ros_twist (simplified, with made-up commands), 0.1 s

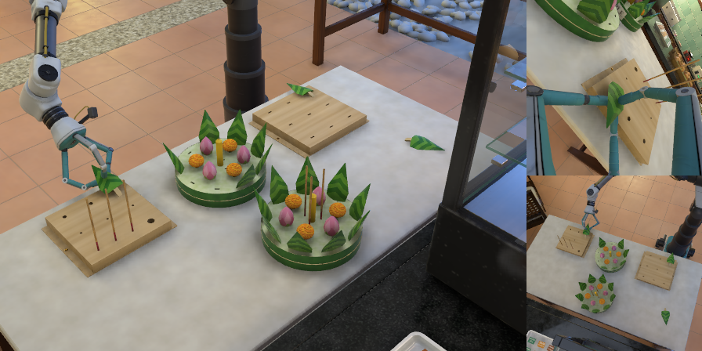R 367 -739 40, 82 12 -56, 35 -88 32, 15, tips 0 -14 166, 12 7 166, -12 6 166. Base. Camera 1557 -1275 1056, -59 51 -62, 66 75 -1

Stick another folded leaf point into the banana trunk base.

twist: {linear: {x: -0.001, y: 0.003, z: 0.037}, angular: {x: 0.00, y: 0.00, z: 0.00}}
gripper: {position: 0.010}
thumb: {thumb_x: 0.000, thumb_y: 0.009, thumb_z: 0.005}
index: {index_x: 0.000, index_y: 0.000, index_z: 0.000}
middle: {middle_x: 0.000, middle_y: 0.000, middle_z: 0.000}
cmd_vel: {linear: {x: 0.000, y: 0.000}, angular: {z: 0.00}}
